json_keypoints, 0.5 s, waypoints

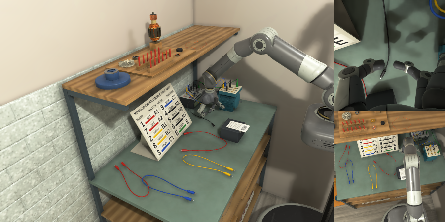R 718 -146 54, 10 -8 -99, -34 -94 4, 21, tips 0 -23 158, 30 125 157, 0 20 160, -30 123 158. Base. Camera 160 1200 910, 47 -73 -49, -86 -51 -6
{"arm": {"points": [706.6, -136.8, 173.5, 725.0, -127.3, 53.6, 711.3, -165.4, 55.3], "thumb": [0.0, -23.4, 157.6], "index": [30.3, 124.6, 156.8], "middle": [0.0, 20.5, 160.2], "ring": [-30.3, 123.1, 158.5]}, "base": [0.0, 0.0, 0.000]}

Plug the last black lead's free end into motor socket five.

{"arm": {"points": [661.1, -99.2, 173.6, 670.0, -88.3, 52.7, 643.6, -119.1, 54.8], "thumb": [0.0, -23.9, 158.2], "index": [30.3, 124.5, 156.9], "middle": [0.0, 20.3, 160.3], "ring": [-30.3, 125.1, 156.5]}}
